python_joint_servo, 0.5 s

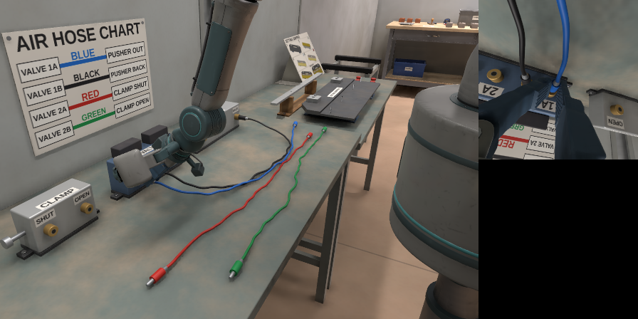R joints -39 71 92 21 -27 -9, 612 419 909, 62 30 -72, -43 90 0, 13. Torso joints 412. Base. Camera -148 726 1346, 71 -56 -44, -62 -79 0
arm.servo_j([-0.680, 1.231, 1.604, 0.360, -0.469, -0.157])
arm.gripper.move(0.013)
torso.move(0.412)
base.move(0.000, 0.000, 0.000)

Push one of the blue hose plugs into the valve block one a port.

arm.servo_j([-0.666, 1.263, 1.498, 0.387, -0.399, -0.205])
arm.gripper.move(0.000)
